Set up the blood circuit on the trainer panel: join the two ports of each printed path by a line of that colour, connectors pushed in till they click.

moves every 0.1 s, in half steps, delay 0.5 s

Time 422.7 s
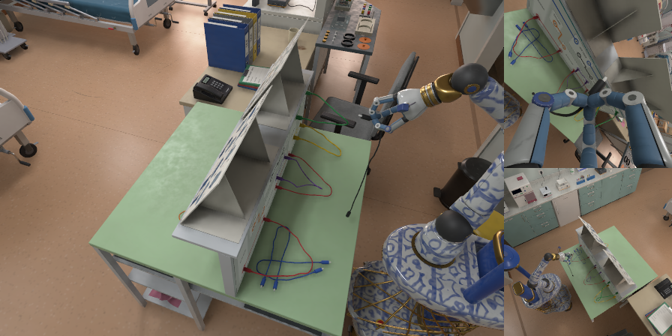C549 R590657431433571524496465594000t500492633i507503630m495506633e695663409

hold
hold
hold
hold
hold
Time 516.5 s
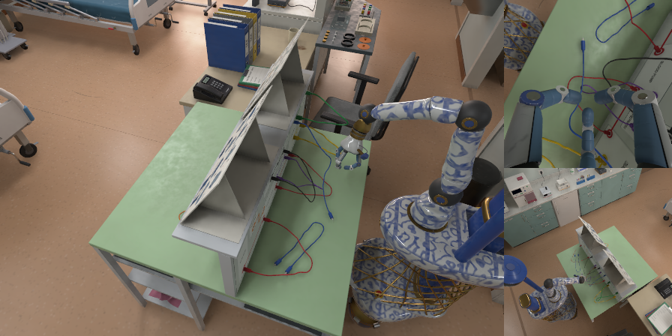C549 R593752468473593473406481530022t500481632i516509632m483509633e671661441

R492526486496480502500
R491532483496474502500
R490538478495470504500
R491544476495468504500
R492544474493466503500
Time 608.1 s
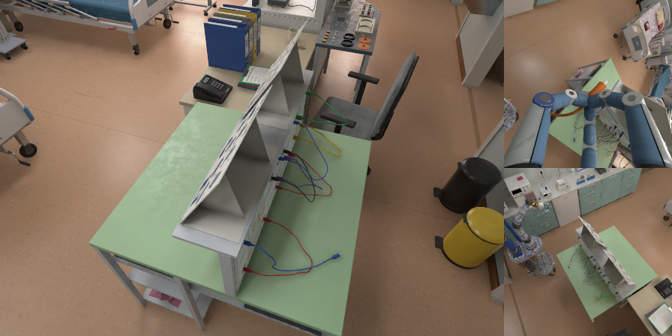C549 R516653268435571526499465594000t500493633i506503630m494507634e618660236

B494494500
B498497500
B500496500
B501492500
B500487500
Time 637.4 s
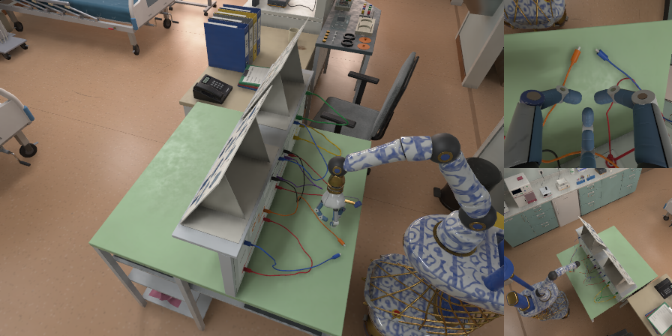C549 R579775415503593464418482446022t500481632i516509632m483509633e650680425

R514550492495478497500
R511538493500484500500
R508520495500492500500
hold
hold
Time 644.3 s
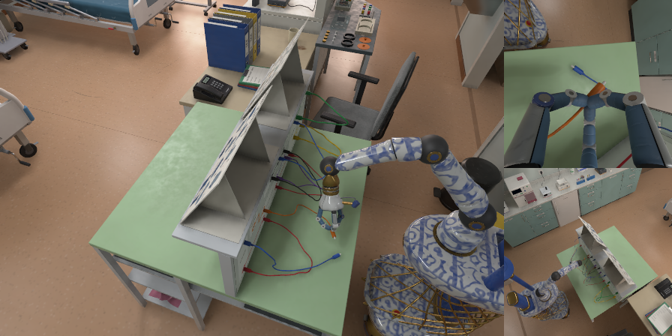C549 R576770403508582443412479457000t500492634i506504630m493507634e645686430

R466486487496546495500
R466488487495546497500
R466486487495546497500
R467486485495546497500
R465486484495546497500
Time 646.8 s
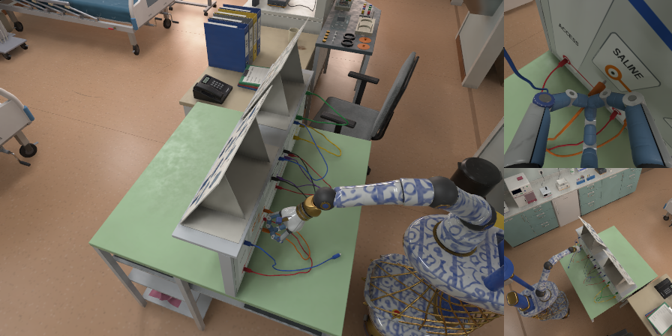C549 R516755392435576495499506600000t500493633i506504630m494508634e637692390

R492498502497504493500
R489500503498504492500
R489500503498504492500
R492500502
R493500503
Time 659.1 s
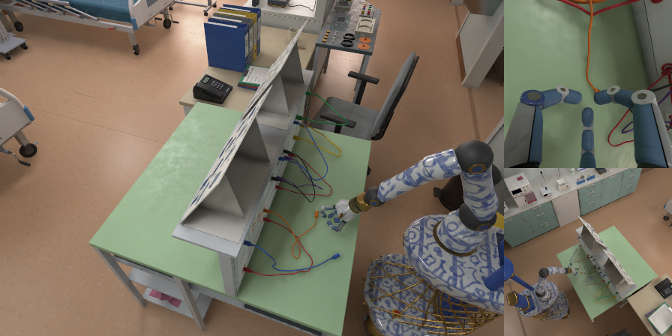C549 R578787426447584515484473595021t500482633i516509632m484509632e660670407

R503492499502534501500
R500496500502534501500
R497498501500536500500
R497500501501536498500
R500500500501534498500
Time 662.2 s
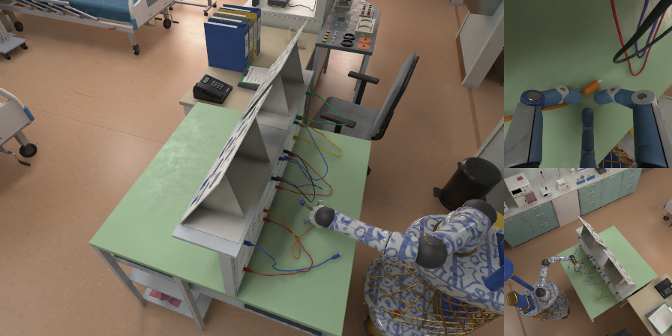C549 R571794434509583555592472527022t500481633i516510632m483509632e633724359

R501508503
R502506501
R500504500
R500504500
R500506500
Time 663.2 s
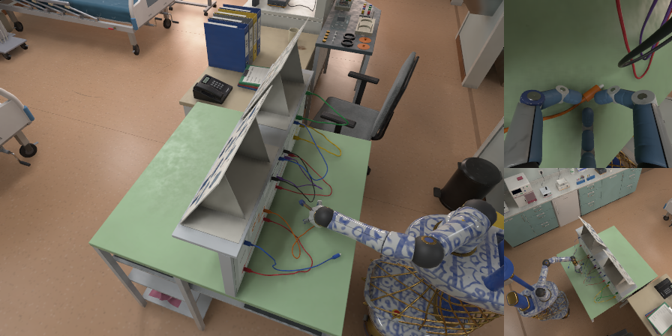C549 R571798437509583555592472527022t500481633i516510632m483509632e632726360

R500506500t500505500i496497500m504498500
R500500500
Rt500505500i496497500
Rt500504500i501500500m504498500
Rt500504500i501501500m504498500
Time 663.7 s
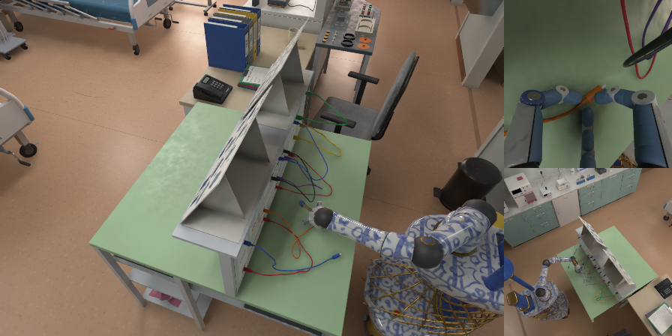C549 R571799437509583555592472527022t500481633i516510632m483509632e632727360

Rt500504500m504498500
Rt500504500m504497500
Rt500499500m504497500
R502502501t500501499i499499499m501499499
R502506501t500503498i496497498m503498497
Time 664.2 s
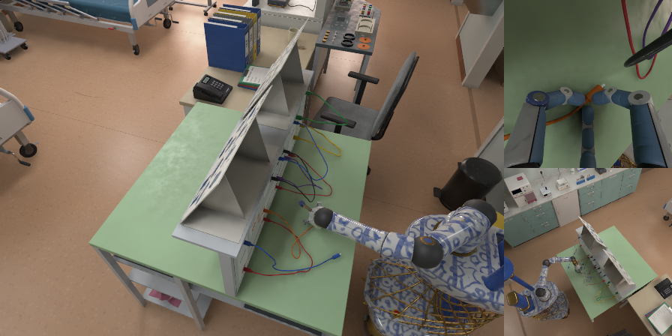C549 R571800437509583555592472527012t500487633i513507633m487507632e632727360

Rt500505497i494497497m504498496
R500504500498500499500t500504498
hold
Rt500504498
Ri497498500
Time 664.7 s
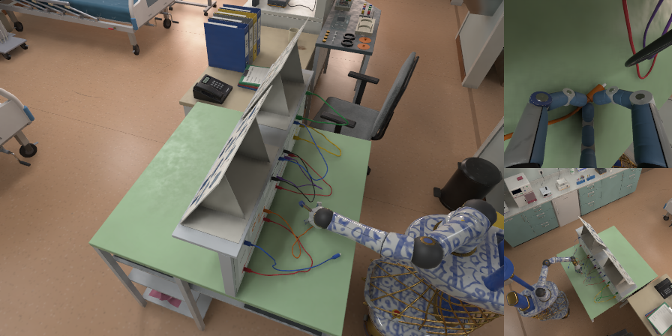C549 R571800437509583555592472527009t500489633i515508632m492505633e632727360

hold
R500496500
R500486500
R501480503t500504497i497498499m505496496
R502478501i498499500m505496497
R500476500t500504498
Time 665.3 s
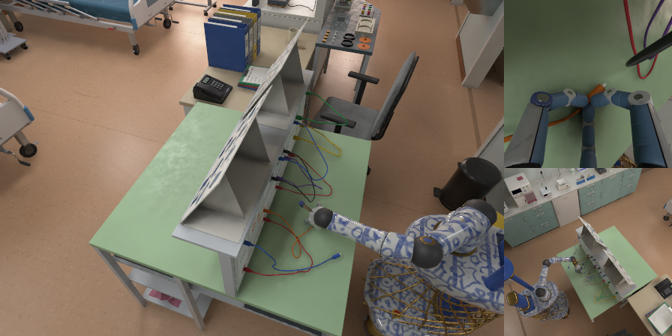C549 R571800437509583555592472528006t500491632i511507630m492506632e632727360

R500476500
R500484500m504496497
Rt500503498i501500501m503496497
hold
hold
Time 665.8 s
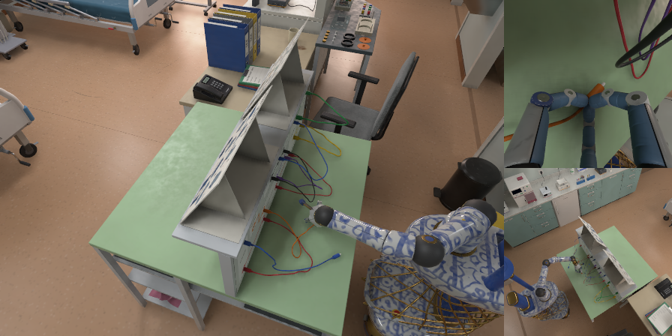C549 R571796437509583554592472528003t500491633i509505629m492507633e632725361

Rm504496497
R503496499t500505497i498499499m506495496
R508480491499498502500t500508494i495497496m510492492
R513462482501494503500t500510493i492495494m513491489
R520450475502492501500t500510493i492496495m513490489
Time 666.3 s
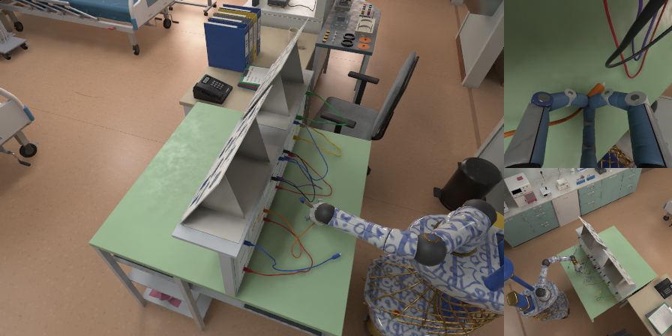C549 R571793437509583554592472528003t500492633i509505630m492507633e633723361

R519442469502492501500i493496495
R500434465502484504500t500510493
R477432461503476507500
R458446461503472507500
R446462461502468508500
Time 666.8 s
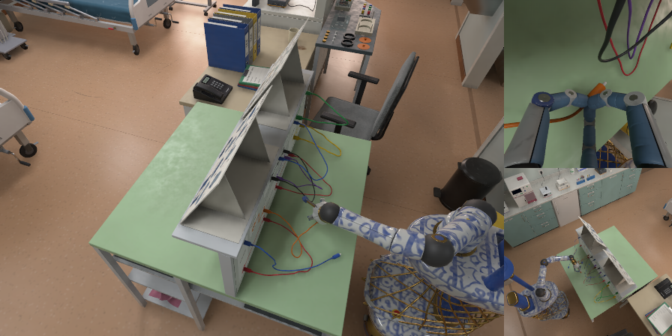C549 R574786433506583555591473531001t500493633i507504629m493507633e638717357

R441474462501464510500t500510493
R439478461501464510500
R444480462500464512500t500511492i491495493m514488487
R451482461500464512500t500513490i490494491m516487485
R460480457497464512500t500514489i488493490m517486483e519470504
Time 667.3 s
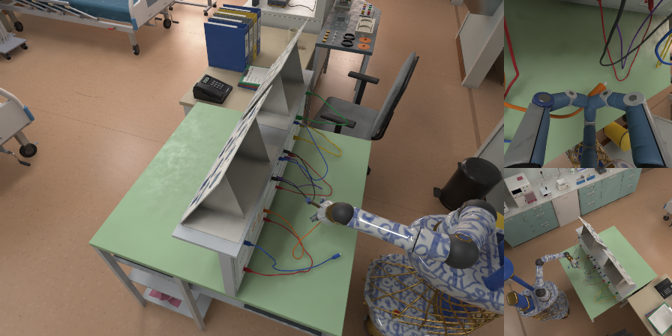C549 R566770423488582556583478551001t500493633i506504629m493507633e646708352

R463480457496464511500e520464510
R465482458494462510500t500512491i490494492m515487486e516460519
R465482458494462510500t500511493i492495494m513488488e514458527
R466482459494464510500t500512491i490494492m515487486e511456537
R466480459493466508500t500513490i488493490m516487484
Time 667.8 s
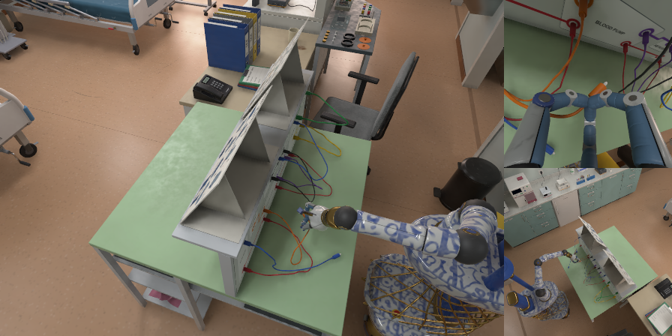C549 R552765412464580548565484574000t500493633i506504629m494508633e648703353

R465480458491464507500t500514489i487492489m517486483
R464482460489464507500
R454482463489464507500
R444482473490466505500
R433486490491474504500
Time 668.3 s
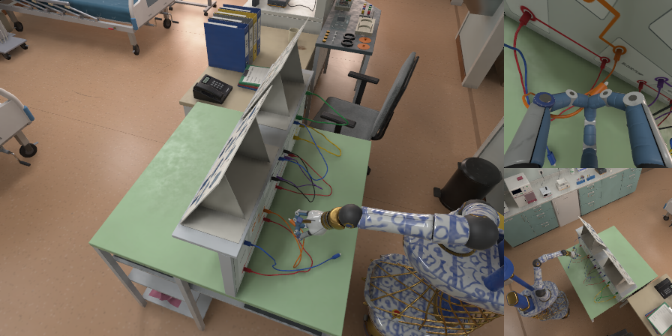C549 R540760398442578526534494594000t500493633i507504630m494508634e652691361

R429492509493482503500
R436498518496488502500
R449500519497494501500
R472500511
Rt500513491i489493491m516487485
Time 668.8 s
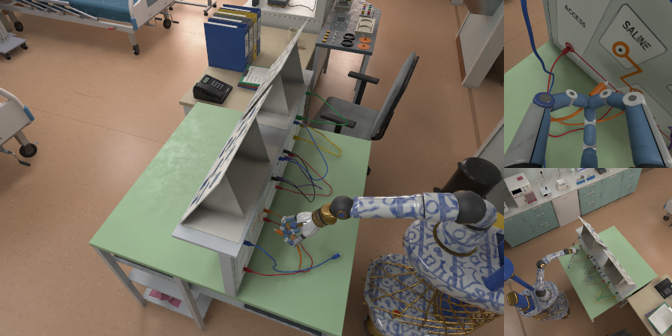C549 R528755389435576502506503600000t500493633i506504630m494508634e648686374

R501500503t500511492i492495493m513488488
hold
Ri491495493
hold
hold
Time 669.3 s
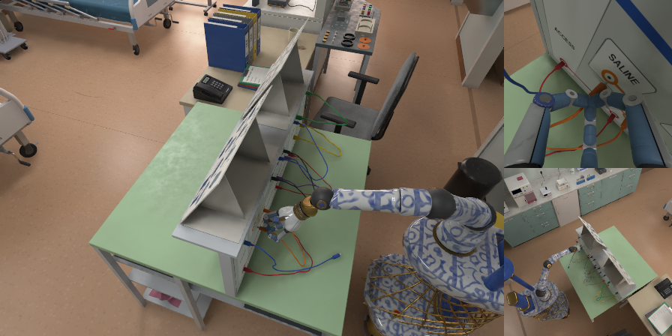C549 R515755392434575495498505600000t500493633i507504630m494508634e636696383

hold
hold
hold
hold
R497500501498498499500
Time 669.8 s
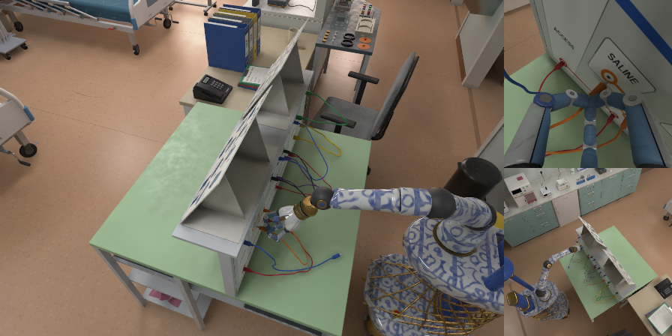C549 R515755392434575495498505600000t500493633i507504630m494508634e636695383

R495502501498498496500
R492502502499498495500
R492502502499496495500
R492502502499498495500
R493500503
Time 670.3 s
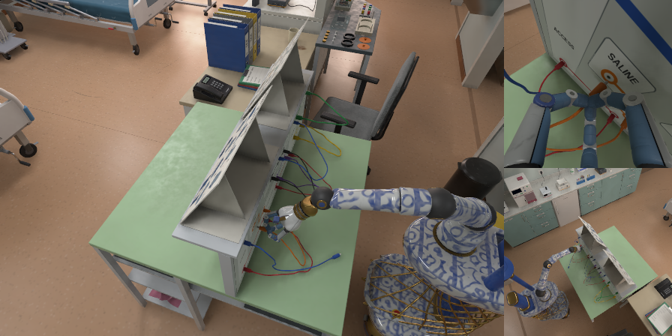C549 R515755392434575495498505600000t500493633i507504630m494508634e636695383

R495500501
R493500503
R495500504501502505500
R496498502503504514500
R497498501504506516500t500512491i490494492m514487486
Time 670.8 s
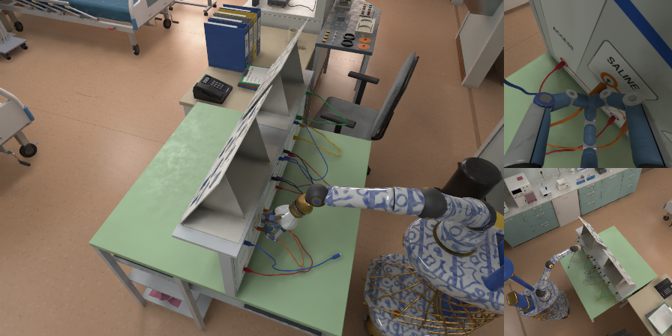C549 R513756393438578492497507600000t500493633i507504630m494508634e632699386

R496500502507506516500t500513490i488493490m516487484
R493498503507506516500t500515488i487492488m518486482
R492498505506506517500
R500500500499498497500
hold
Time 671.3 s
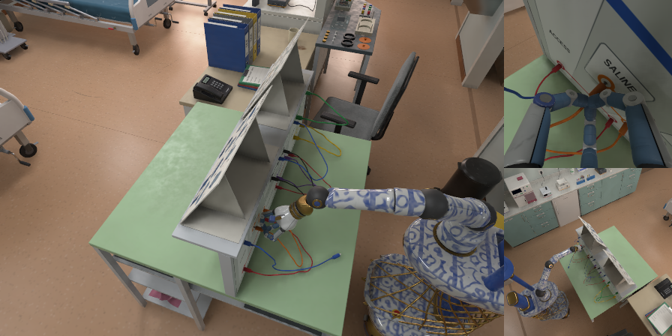C549 R512756393433574495498505600000t500493633i507504630m494507634e633699385

hold
hold
hold
hold
Rt500512491i490494492m514487486
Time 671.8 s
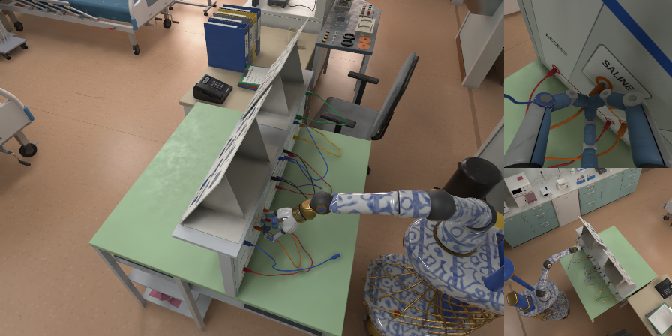C549 R511756393429570498500503600000t500494633i507504630m494508634e635697383

Rt500511492i491495493m513488487
hold
R500500500501502505500
R502502501504506512500
R502502501507506516500
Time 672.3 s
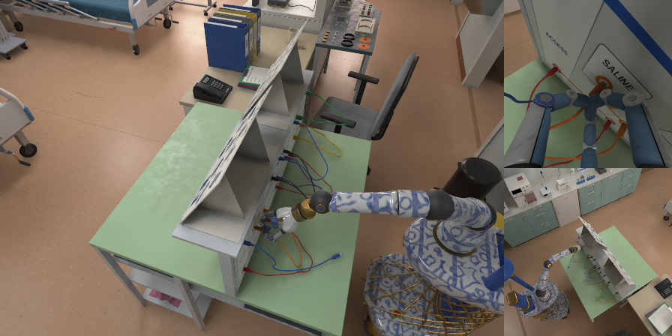C549 R511756393429570498500503600000t500494633i507504630m494508634e635697383

R501500503507506516500
R498500503503504511500
R493500503
R490498505t500512491i489494491m515487486
R487498506t500514489i488493489m516486483
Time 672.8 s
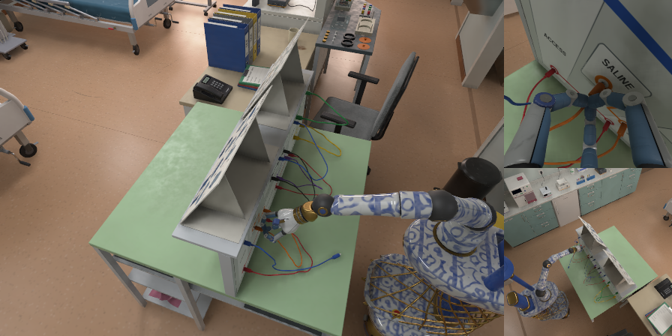C549 R511756393425566501502500600000t500494633i507504631m494508634e636696381

R485500510t500515489i486492488m518486482
R482500510502502501500
R481500512
R480502509500500500500
R479500511
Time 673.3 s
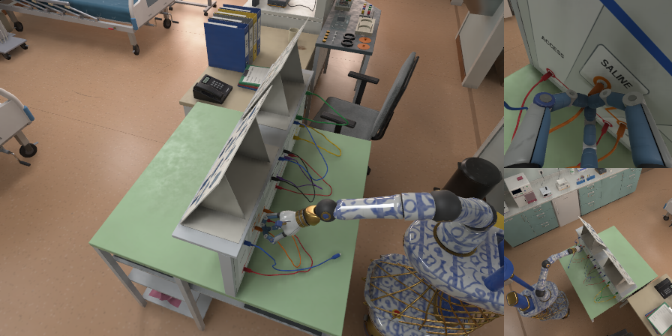C549 R511756393421561504504499600000t500493633i507504631m494507634e638694380

R477500512
R472500511
R469502512
R468502514
R495504501500500500500
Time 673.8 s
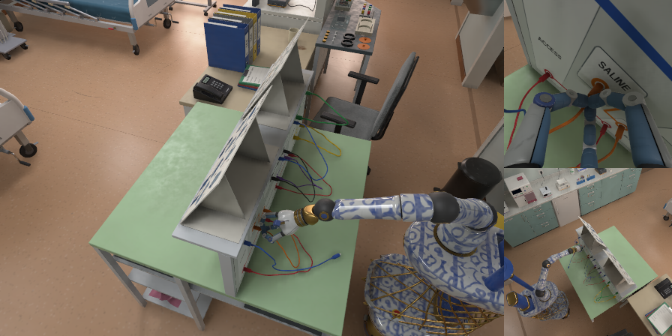C549 R510756394421561504504499600000t500493633i507504630m494508634e637696380

R496504502
hold
hold
hold
hold
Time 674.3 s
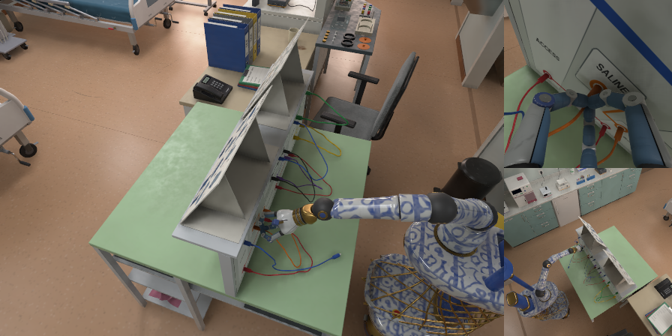C549 R509755394421561504504499600001t500493633i506504630m492507634e635697381

hold
R493502503t500515488
R498502503502500501500t500512490i489493490m517488484
R501502503t500502495i498498496m507494492
R504502500t500491499i507504501m495500497
R508502498t500488500i510506502m491503499
R512498496t500488501m489504500
R516494496500498500500t500493500
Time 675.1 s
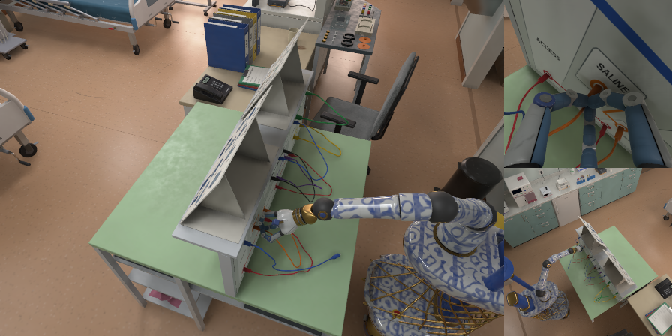C549 R509755394421561504504499600001t500493633i506504631m492507634e636696381

R523490497500494500500t500498500m497501501
R531486495500490496500t500501500
R538484495503480483500m501499500
R543486495503470472500
R533492496504468463500
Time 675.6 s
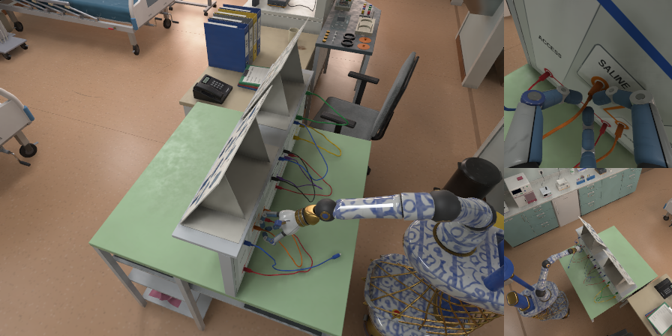C549 R511755394421561505504498600020t500481633i515509632m484509632e638694380

R520500498507468457500
R513506498512468456500
R513506501513466459500
R518508501513462466500
R521512501513456475500
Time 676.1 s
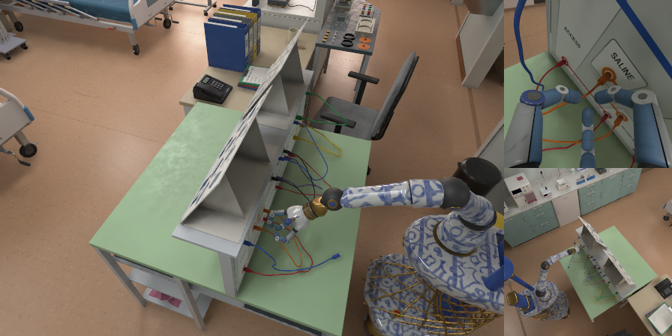C549 R521752392430571492486497599022t500481633i516509633m483509633e643686386

R524512498508450486500
R526512499503446495500
R529512499501446498500
R526512499502446501500
R526512499502446501500
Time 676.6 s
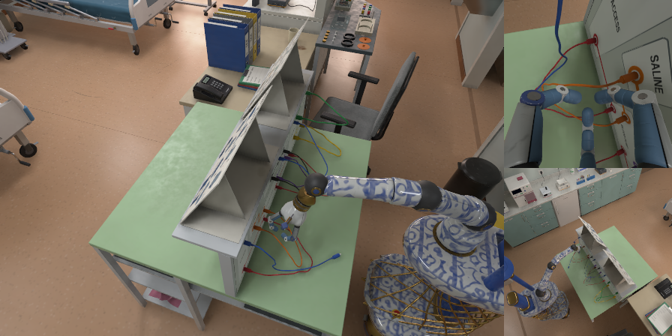C549 R526754391464592485453496588022t500481633i516509633m483509633e631699393

R526510499502446501500
R527512498502446501500
R526512499502448501500
R526512499502448501500
R524512498500446500500
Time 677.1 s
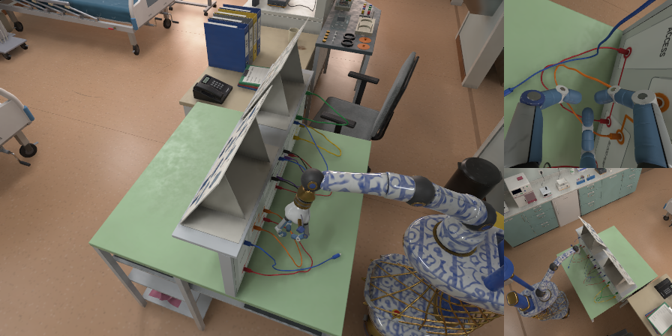C549 R534758391477594474415494553022t500481633i516509633m483509633e629701399

R525512497499446502500
R524512498499450502500
R517504499500468500500
R505502499
hold
